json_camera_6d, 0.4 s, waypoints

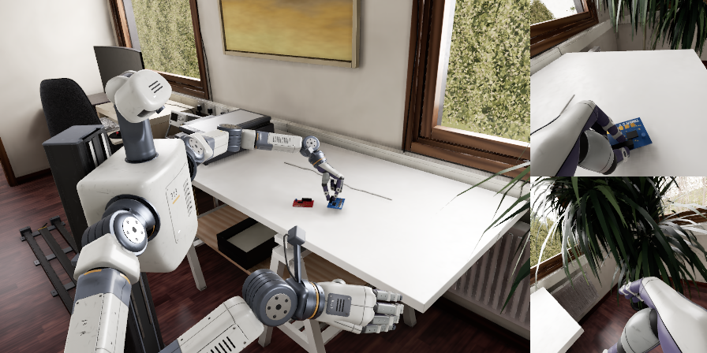R 188 221 752, 45 19 87, 88 9 -47, 96, tips 15 -12 123, 21 106 124, 4 106 125, -13 107 122, -28 104 102. L 257 81 1532, -7 100 -3, -96 -6 29, 0, tips 15 -34 124, 16 -54 125, 6 -44 67, -10 -41 59, -22 -40 53. Base. Camera 1526, -7 -90 -42
{"right": {"position": [0.188, 0.221, 0.752], "rotation": [0.168, -0.978, 0.121, 0.878, 0.093, -0.469], "gripper": 0.096, "thumb": [0.015, -0.012, 0.123], "index": [0.021, 0.106, 0.124], "middle": [0.004, 0.106, 0.125], "ring": [-0.013, 0.107, 0.122], "little": [-0.028, 0.104, 0.102]}, "left": {"position": [0.257, 0.081, 1.532], "rotation": [-0.285, -0.044, -0.958, -0.956, -0.058, 0.287], "gripper": 0.000, "thumb": [0.015, -0.034, 0.124], "index": [0.016, -0.054, 0.125], "middle": [0.006, -0.044, 0.067], "ring": [-0.010, -0.041, 0.059], "little": [-0.022, -0.040, 0.053]}, "base": [0.000, 0.000, 0.000]}

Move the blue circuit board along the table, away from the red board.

{"right": {"position": [0.188, 0.221, 0.752], "rotation": [0.168, -0.978, 0.121, 0.878, 0.093, -0.469], "gripper": 0.096, "thumb": [0.015, -0.012, 0.123], "index": [0.021, 0.106, 0.124], "middle": [0.004, 0.106, 0.125], "ring": [-0.013, 0.107, 0.122], "little": [-0.028, 0.104, 0.102]}, "left": {"position": [0.351, 0.103, 1.414], "rotation": [-0.078, -0.045, -0.996, -0.996, 0.039, 0.076], "gripper": 0.000, "thumb": [0.015, -0.039, 0.123], "index": [0.017, -0.049, 0.124], "middle": [0.006, -0.044, 0.067], "ring": [-0.010, -0.041, 0.060], "little": [-0.021, -0.040, 0.053]}, "base": [0.000, 0.000, 0.000]}
